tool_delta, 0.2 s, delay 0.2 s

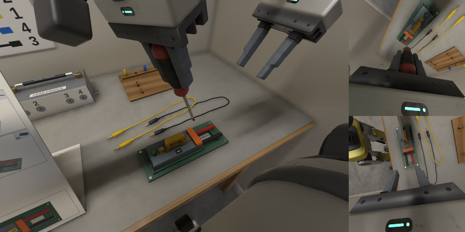R 160 152 279, -42 88 -21, -45 0 89, 44. L 2 128 205, 31 94 17, -76 13 63, 29. Base. Head -30 47. Camera 374, 0 73 68, 100 0 0

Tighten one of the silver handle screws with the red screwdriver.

R500500500 L488496506489512426471 B500500500 E500500
